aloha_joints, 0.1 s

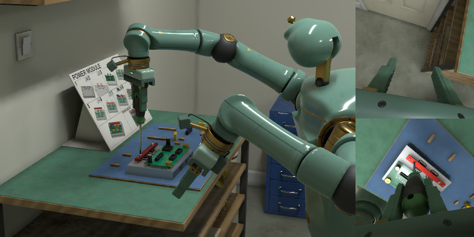R joints 137 15 -117 49 -98 119 -47, 662 -184 219, -1 -2 -100, 58 -81 1, 33. L joints 129 83 -89 126 -121 94 5, 516 348 182, 54 -11 -83, -21 -98 -1, 60. Torso joints 164. Camera 491 1568 702, 3 -96 -29, -100 -3 1
[2.260, 1.441, -1.552, 2.199, -2.106, 1.636, 0.083, 0.55, 2.397, 0.261, -2.038, 0.856, -1.714, 2.085, -0.826, 0.30, 0.164]

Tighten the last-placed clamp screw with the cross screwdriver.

[2.260, 1.441, -1.552, 2.198, -2.105, 1.635, 0.082, 0.55, 2.381, 0.260, -2.024, 0.831, -1.725, 2.102, -0.325, 0.18, 0.164]
